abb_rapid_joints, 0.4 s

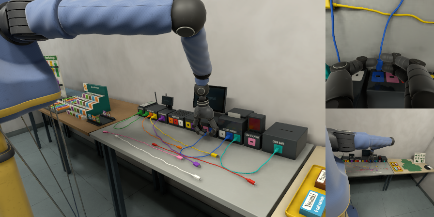R joints 83 71 -116 94 -54 -7 32, 654 -639 37, 9 -2 -100, 18 98 0, 7, tips 0 -17 158, 15 10 159, -15 16 160. Torso joints 882. Base. Camera -368 -1119 570, 77 57 -31, 57 -82 -9
MoveAbsJ [83.4,70.9,-116.0,93.8,-53.6,-7.3,31.8], vmax, fine, tool0;
g_MoveTo 7.1;
Set_thumb [0.0,-16.7,158.3];
Set_index [15.2,9.9,159.2];
Set_middle [-15.2,15.8,159.6];
Set_torso [882.3];
Set_base [0.0,0.0,0.0];

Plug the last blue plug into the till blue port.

MoveAbsJ [82.9,70.5,-115.6,91.8,-52.8,-4.8,30.7], vmax, fine, tool0;
g_MoveTo 0.0;
Set_thumb [0.0,2.9,146.0];
Set_index [15.2,-4.8,150.0];
Set_middle [-15.2,-1.0,150.6];
